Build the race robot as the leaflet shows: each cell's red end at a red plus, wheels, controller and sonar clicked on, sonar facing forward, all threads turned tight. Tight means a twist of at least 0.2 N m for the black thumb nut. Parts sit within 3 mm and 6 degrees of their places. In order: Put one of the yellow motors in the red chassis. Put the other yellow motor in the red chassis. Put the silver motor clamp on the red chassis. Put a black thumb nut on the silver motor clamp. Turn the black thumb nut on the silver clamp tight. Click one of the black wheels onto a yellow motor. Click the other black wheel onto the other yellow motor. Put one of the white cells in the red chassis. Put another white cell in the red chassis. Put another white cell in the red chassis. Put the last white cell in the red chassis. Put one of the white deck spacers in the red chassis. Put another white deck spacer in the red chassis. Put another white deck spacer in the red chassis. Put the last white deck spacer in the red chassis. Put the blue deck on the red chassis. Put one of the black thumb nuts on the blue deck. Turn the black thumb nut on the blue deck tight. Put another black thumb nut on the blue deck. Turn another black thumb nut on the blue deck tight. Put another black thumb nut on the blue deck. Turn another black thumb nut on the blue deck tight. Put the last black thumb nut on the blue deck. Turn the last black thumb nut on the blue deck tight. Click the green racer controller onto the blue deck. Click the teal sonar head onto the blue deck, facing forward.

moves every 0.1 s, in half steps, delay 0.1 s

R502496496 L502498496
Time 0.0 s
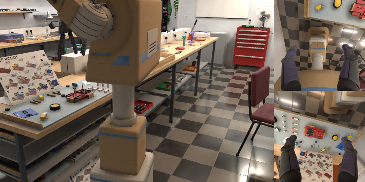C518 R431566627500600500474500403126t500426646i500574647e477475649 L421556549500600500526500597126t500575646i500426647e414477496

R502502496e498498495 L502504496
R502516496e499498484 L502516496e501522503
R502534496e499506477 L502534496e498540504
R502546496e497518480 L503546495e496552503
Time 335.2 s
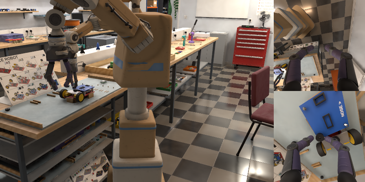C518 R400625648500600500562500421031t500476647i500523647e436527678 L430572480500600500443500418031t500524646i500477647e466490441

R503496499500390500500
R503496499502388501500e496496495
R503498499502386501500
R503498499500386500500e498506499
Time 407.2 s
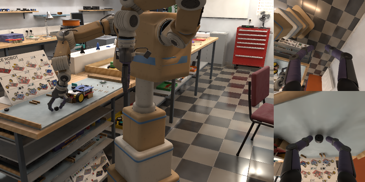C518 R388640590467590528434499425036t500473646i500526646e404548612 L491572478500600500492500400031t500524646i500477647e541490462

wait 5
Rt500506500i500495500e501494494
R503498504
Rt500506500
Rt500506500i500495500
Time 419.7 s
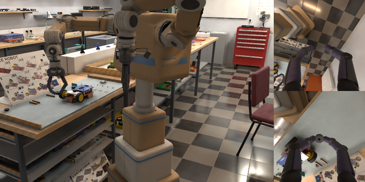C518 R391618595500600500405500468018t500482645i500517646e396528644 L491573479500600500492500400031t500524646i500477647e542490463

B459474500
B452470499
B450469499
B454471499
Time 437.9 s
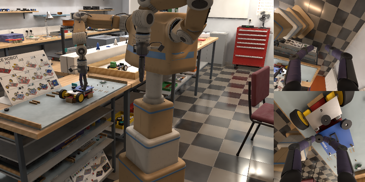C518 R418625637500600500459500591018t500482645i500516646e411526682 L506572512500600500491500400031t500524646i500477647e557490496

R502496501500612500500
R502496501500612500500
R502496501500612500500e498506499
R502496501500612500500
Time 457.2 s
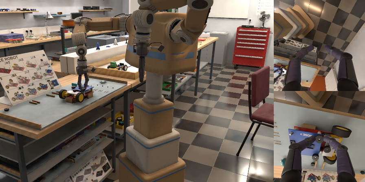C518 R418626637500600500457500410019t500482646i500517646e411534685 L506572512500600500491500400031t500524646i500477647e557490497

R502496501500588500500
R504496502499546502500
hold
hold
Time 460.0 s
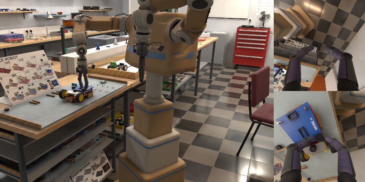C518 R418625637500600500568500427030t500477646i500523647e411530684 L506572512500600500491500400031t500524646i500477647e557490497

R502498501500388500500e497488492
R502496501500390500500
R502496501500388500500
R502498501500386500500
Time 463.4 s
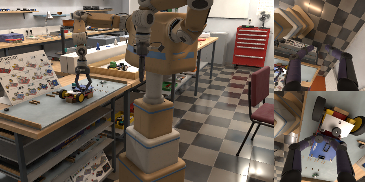C518 R417626637500600500401500517019t500481646i500517647e411524680 L506572512500600500491500400031t500524646i500477647e557490496

R504498502i500454467
R502498501500504500500t500534480i500454467
R502498501500542500500
R502498501500586500500e500506500
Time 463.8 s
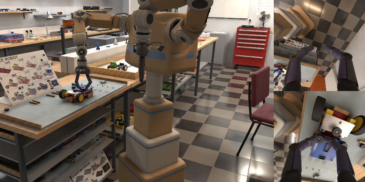C518 R418626637500600500402500520017t500483645i500516646e411524680 L506572512500600500491500400031t500524646i500477647e557490496

R502498501500612500500
R502496501500614500500
R502496501500618500500
R502498501500618500500e500506500
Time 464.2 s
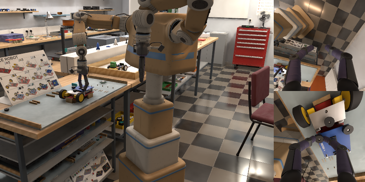C518 R417626637500600500443500582017t500483645i500516646e411526681 L506572512500600500491500400031t500524646i500477647e557491497

R502498501499620502500
R502496501499620502500
R504496502500620500500
R504496502500620500500
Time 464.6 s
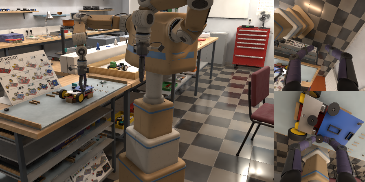C518 R417626637500600500524500597017t500483645i500516646e411528682 L506572512500600500491500400031t500524646i500477647e557490496

R502496501500616500500
R502496501500616500500e499506497
R502496501500602500500
R502496501500586500500
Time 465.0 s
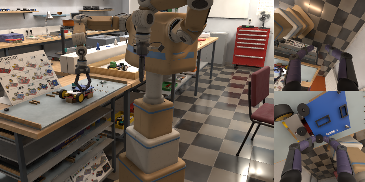C518 R418626637500600500587500549017t500483645i500516646e411530683 L506572512500600500491500400031t500524646i500477647e557490496

R502496501500564500500
R502496501499548502500
R502496501499528502500
hold
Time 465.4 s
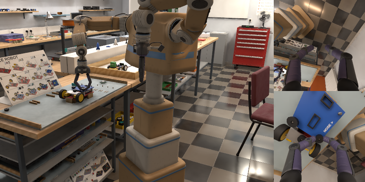C518 R418626637500600500600500509017t500483645i500516646e411531684 L506572512500600500491500400031t500524646i500477647e557490496

hold
R502496501500524500500
R502496501500550500500
R502496501500558500500
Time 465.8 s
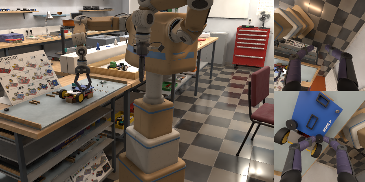C518 R418626637500600500600500496017t500483645i500516646e411532684 L506572512500600500491500400031t500524646i500477647e557490496

R502496501500556500500e499500493
R502496501500550500500
R502496501500548500500
R502496501500540500500
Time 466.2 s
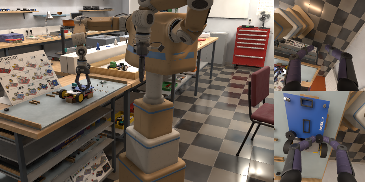C518 R418626637500600500591500459017t500483645i500516646e411532684 L506572512500600500491500400031t500524646i500477647e557490497

R502496501500534500500
R502496501500520500500
hold
R502496501502502501500
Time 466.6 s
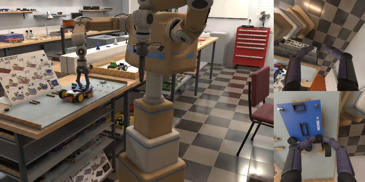C518 R418626637500600500581500442017t500483645i500516646e411533685 L506572512500600500491500400031t500524646i500477647e557490497

hold
hold
hold
R502496501499516502500
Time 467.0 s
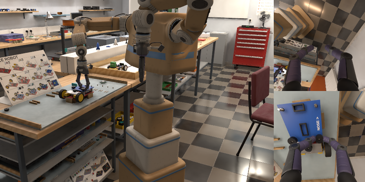C518 R418626637500600501581500441017t500483645i500516646e411533684 L506572512500600500491500400031t500524646i500477647e557490497

R502496501499532502500
R502496501500540500500
R502496501500540500500
R504496502500540500500
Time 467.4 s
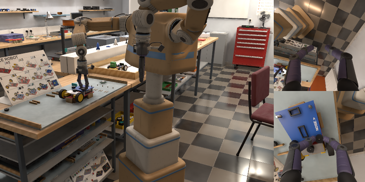C518 R417626637500600500567500426017t500483645i500516646e411533684 L506572512500600500491500400031t500524646i500477647e557490497

R504496502500538500500
R504496502500524500500
hold
hold
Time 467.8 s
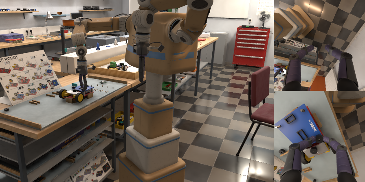C518 R417626637500600500550500414017t500483645i500516646e411534685 L506572512500600500491500400031t500524646i500477647e557490497

R504496502500512500500
R504496502500522500500e499494497
R502496501500528500500
R502496501500528500500
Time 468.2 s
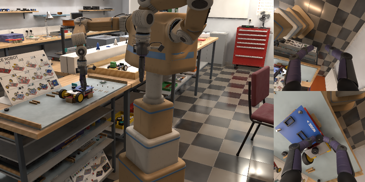C518 R417626637500600500542500409017t500483645i500516646e411534685 L506572512500600500491500400031t500524646i500477647e557490497

R504496502500530500500
R504496502502528501500
R502496501502518501500
hold
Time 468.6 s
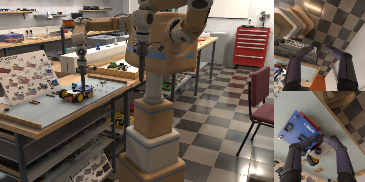C518 R418626637500600500524500403016t500483645i500516646e411534685 L506572512500600500491500400031t500524646i500477647e557490496

hold
hold
R502496501499510502500
R502496501499520502500e499494497
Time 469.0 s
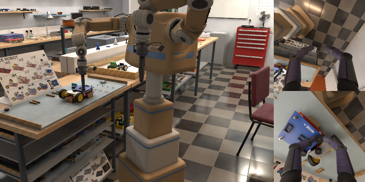C518 R417626637500600500523500403017t500483645i500516646e411534685 L506572512500600500491500400031t500524646i500477647e557490496

R502496501500526500500e498486495
R502496501500524500500
R502496501500516500500
hold
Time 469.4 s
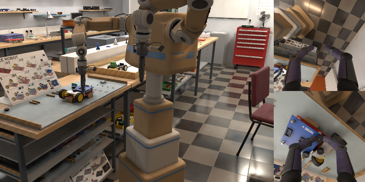C518 R418626637500600500508500400016t500483645i500516646e411533684 L506572512500600500491500400031t500524646i500477647e557490497

hold
Rt500526487i500462477
Rt500509497i500485495
Rt500499500i500501500
Rt500497500i500503500
Rt500496500i500504500
hold
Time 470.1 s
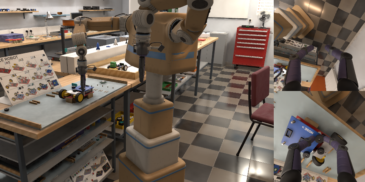C518 R418626637500600500506500400022t500480646i500519647e411533684 L506572512500600500491500400031t500524646i500477647e557490497

hold
Ri500503500
Rt500499500
hold
R502494501t500499500
R502480501
R502462501e498468499
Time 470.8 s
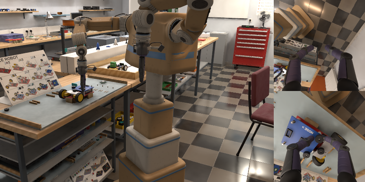C518 R417626637500600500506500400030t500477646i500523647e411533684 L506572512500600500491500400031t500524646i500477647e557490496

R504454502e501456498
R502452501e502458496
R504470502
hold
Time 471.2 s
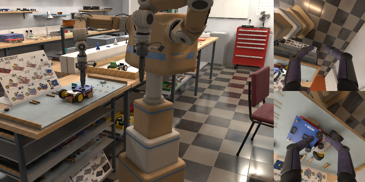C518 R418618638500600500506500400030t500477646i500523647e411526685 L506572512500600500491500400031t500524646i500477647e557491497

hold
hold
R484488510500492500500t500498501i500502500
R464480522500480500500
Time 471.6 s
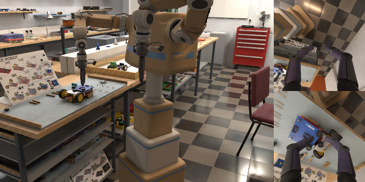C518 R418617637500600500506500400030t500477646i500523647e412524685 L506572512500600500491500400031t500524646i500477647e557490497

R440478534500466500500t500498500
R423482544500454500500
R414490548500446500500
R410494552499440502500
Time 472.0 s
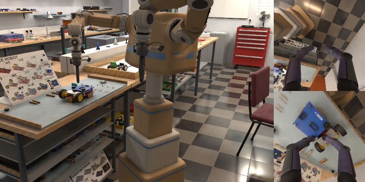C518 R406613643500600500527500404034t500475646i500525647e413523692 L506572512500600500491500400031t500524646i500477647e557490497

R411496551499438502500
R409498550501436503500e499490493
R412510549501436503500
R413522547501438503500
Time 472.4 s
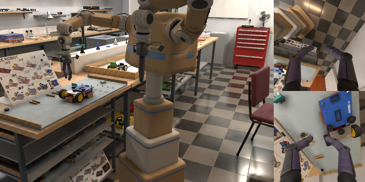C518 R388613653501600499565499424034t500474646i500525647e414522695 L506572513500600500491500400031t500524646i500477647e557490497

R428542539501452503500
R443554531501468503500
R461554523501480503500e489546465
R477542515501486503500e496542473
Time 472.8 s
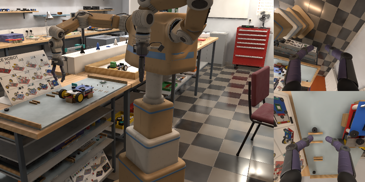C518 R372621662501600500587499450034t500474646i500525647e412526689 L506572512500600500491500400031t500524646i500477647e557490497

R491522504e498526483
hold
R503498499
hold
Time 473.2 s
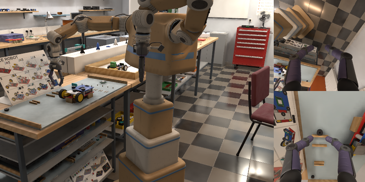C518 R368627664501600500590499456034t500474646i500525647e411531686 L506572513500600500491500400031t500524646i500477647e557491497

hold
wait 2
R505496498
hold
hold
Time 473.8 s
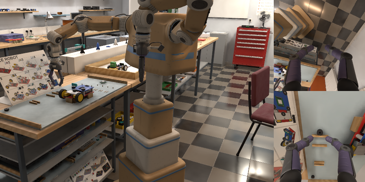C518 R368627664500600500590500456034t500474646i500525647e411531686 L506572513500600500491500400031t500524646i500477647e557491497

hold
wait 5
R505520498
R505542498
R504552497499500502500
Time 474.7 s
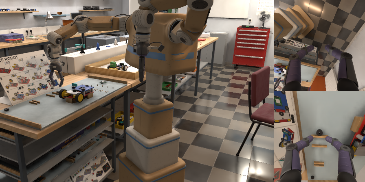C518 R369630663500600500590500456034t500474646i500525647e411532685 L506572513500600500491500400031t500524646i500477647e557491497

R503544499
R503536499
R504528500
R504516500
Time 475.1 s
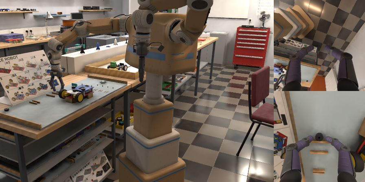C518 R368639663500600500590500456034t500474646i500525647e411538683 L506572513500600500491500400031t500524646i500477647e557491497

hold
hold
Rt500505500i500495500
hold
Ri500495500
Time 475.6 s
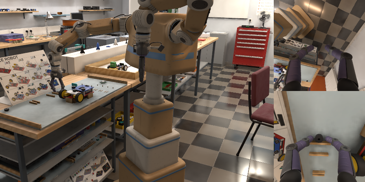C518 R369641663500600500590500456033t500475646i500525647e412540682 L506572512500600500491500400031t500524646i500477647e557491497

Rt500505500i500495500
Ri500495500
Rt500505500i500495500
Rt500502499i500495498
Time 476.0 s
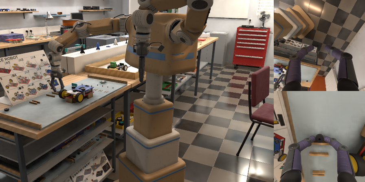C518 R369641663500600500590500456022t500481646i500519647e412540682 L506572512500600500491500400031t500524646i500477647e557491497

Rt500507497i500488495
Rt500511495i500481492
Rt500513495
R503494499t500513495i500482493
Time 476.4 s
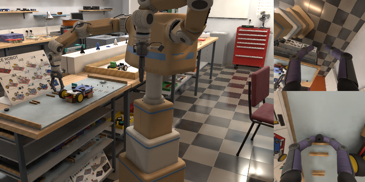C518 R368641663500600500590500456019t500482646i500517646e412540682 L506572512500600500491500400031t500524646i500477647e557491497

R503474499
R504452500500498500500
R512432502500488500500
R524424501500474500500
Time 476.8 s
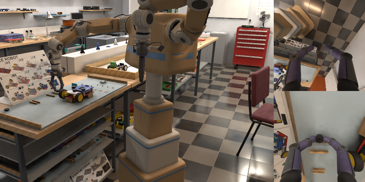C518 R368637663499600500590500456018t500482646i500517646e411537684 L506572512500600500491500400031t500524646i500477647e557491497

R541418499500454500500
R555420499501438498500
R556438500501428498500
R549464501501428498500
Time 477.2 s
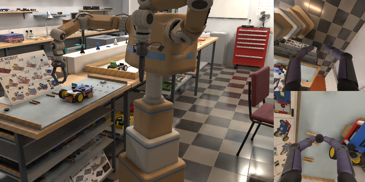C518 R375621663499600499599501483018t500483646i500517646e413526694 L506572513500600500491500400031t500524646i500477647e557491497

R544482498501428498500
R539488498501426498500
R541492499501426498500
R543496500500426500500
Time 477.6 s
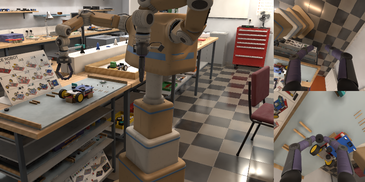C518 R384616662499600500594501534018t500483646i500517646e416522700 L506572512500600500491500400031t500524646i500477647e557491497

R543496500500426500500
R544496498500426500500
R544496498501428498500
R543498500501428498500
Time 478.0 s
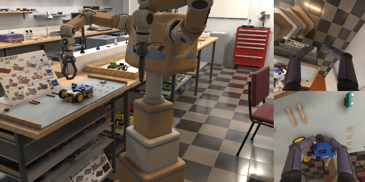C518 R392616662499600500564501577018t500483646i500517646e417521703 L506572513500600500491500400031t500524646i500477647e557491497

R543498500500426500500e504510513
R543498500500426500500
R543498500500426500500
R543498500501428498500
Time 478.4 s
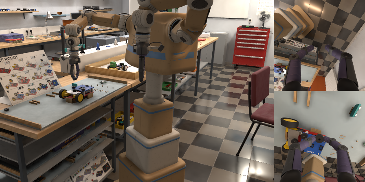C518 R401616662499600500517500599018t500483646i500517646e418522707 L506572513500600500491500400031t500524646i500477647e557490496

R544496498499428497500
R544496498499428497500
R544498498500426500500
R541498499500426500500e500494500
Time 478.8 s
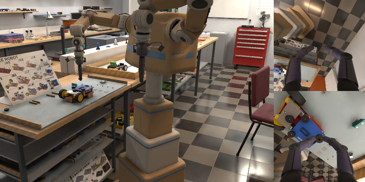C518 R409616662500600500466500594018t500483646i500517646e419522708 L506572513500600500491500400031t500524646i500477647e556490496

R543500500500426500500e499494497
R543502500500426500500
R547506500500428500500
R552510500501428498500
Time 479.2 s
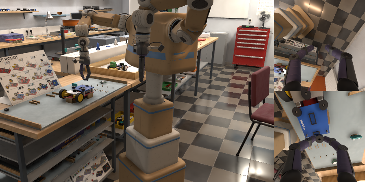C518 R417617661499600500424500564018t500483646i500517646e419522708 L506572512500600500491500400031t500524646i500477647e557490497

R550512499501434498500
R543512500498446499500
R528506499498468499500e498518495
Re499510497
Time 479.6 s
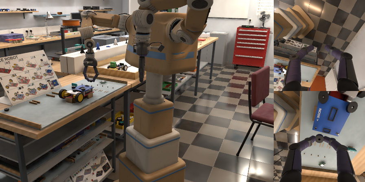C518 R427619661500600500403500524018t500483646i500517646e418524707 L506572512500600500491500400031t500524646i500477647e556490496

hold
hold
hold
R502498501
hold
